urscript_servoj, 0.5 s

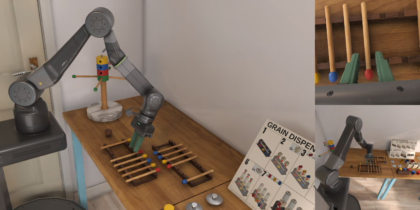R joints 31 55 83 -13 63 157, 398 -331 55, -41 0 -91, 0 100 1, 26. Torso joints 484. Camera -113 -1326 800, 48 76 -44, 85 -52 2
servoj([0.5414, 0.9589, 1.4545, -0.2334, 1.1068, 2.7432])
rq_move(194)
set_torso([0.484])

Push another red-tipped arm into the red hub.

servoj([0.5853, 0.9891, 1.5634, -0.2739, 0.9648, 2.7539])
